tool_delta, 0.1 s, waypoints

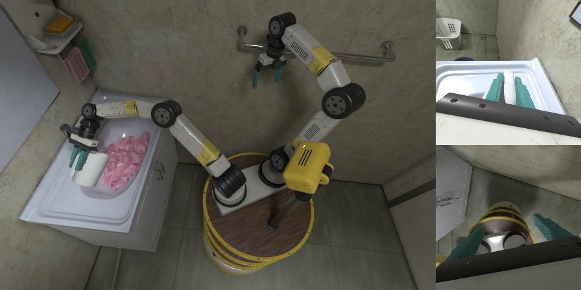R 256 655 805, 0 100 0, 91 0 41, 110. L -605 901 473, -33 58 -75, -92 0 40, 24. Camera 1978, 4 83 56, 100 -5 0

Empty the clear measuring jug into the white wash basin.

R500501500500500500500 L497502495500504500476
